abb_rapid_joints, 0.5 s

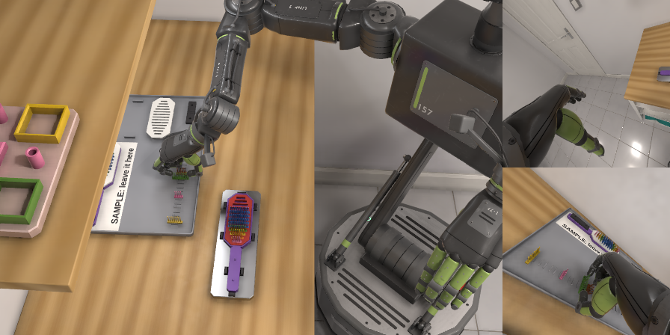R joints 78 69 -90 106 45 -80 93, 493 -414 25, 1 0 -100, 66 -75 0, 19, tips 17 22 106, 17 70 108, 6 43 69, -10 41 62, -21 40 56. L joints 117 49 -76 105 85 -98 56, 464 200 351, 0 0 -100, -100 0 0, 96, tips 15 12 123, 21 -106 124, 4 -106 125, -13 -107 122, -28 -104 102. Torso joints 343. Base. Camera 938 279 1087, -43 -44 -79, -70 71 -1
T_ROB_R: MoveAbsJ [77.8,68.9,-90.0,106.4,44.6,-79.9,93.4], vmax, fine, tool0;
T_ROB_R: g_MoveTo 19.1;
T_ROB_R: Set_thumb [16.8,22.5,106.4];
T_ROB_R: Set_index [16.8,69.8,108.0];
T_ROB_R: Set_middle [6.1,43.4,69.4];
T_ROB_R: Set_ring [-10.3,41.2,61.8];
T_ROB_R: Set_little [-21.4,40.2,55.9];
T_ROB_L: MoveAbsJ [117.0,48.5,-75.8,105.3,85.4,-98.2,55.7], vmax, fine, tool0;
T_ROB_L: g_MoveTo 96.0;
T_ROB_L: Set_thumb [15.0,12.0,123.1];
T_ROB_L: Set_index [21.1,-105.6,124.2];
T_ROB_L: Set_middle [4.0,-106.2,125.3];
T_ROB_L: Set_ring [-12.5,-106.9,121.5];
T_ROB_L: Set_little [-28.1,-104.4,102.2];
Set_torso [342.7];
Set_base [0.0,0.0,0.0];

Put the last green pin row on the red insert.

T_ROB_R: MoveAbsJ [84.0,61.5,-88.8,115.9,49.3,-96.2,102.4], vmax, fine, tool0;
T_ROB_R: g_MoveTo 17.3;
T_ROB_R: Set_thumb [16.9,23.4,105.4];
T_ROB_R: Set_index [17.4,67.5,107.2];
T_ROB_R: Set_middle [6.1,43.4,70.1];
T_ROB_R: Set_ring [-10.5,41.5,61.7];
T_ROB_R: Set_little [-21.2,39.7,56.4];
T_ROB_L: MoveAbsJ [117.1,48.4,-75.7,105.1,85.5,-98.3,55.6], vmax, fine, tool0;
Set_torso [341.6];
Set_base [0.0,0.1,0.0];
